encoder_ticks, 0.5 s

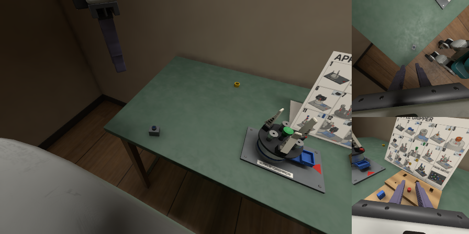R joints 59 80 -88 66 -4 40 -101, 558 -523 72, 76 44 -47, 50 -87 0, 36. L joints 121 63 -93 103 -70 111 6, 400 329 307, 0 0 -100, -61 -79 0, 36. Torso joints 396. Base. Camera 140 35 512, 59 29 -76, 44 -90 0
2714,2962,1051,2800,2004,2508,895,36,3427,2764,994,3223,1257,3309,2121,36,396,0,0,2048

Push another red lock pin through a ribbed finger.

2716,2936,997,2769,2089,2513,817,36,3426,2764,994,3224,1256,3308,2121,36,396,0,0,2048
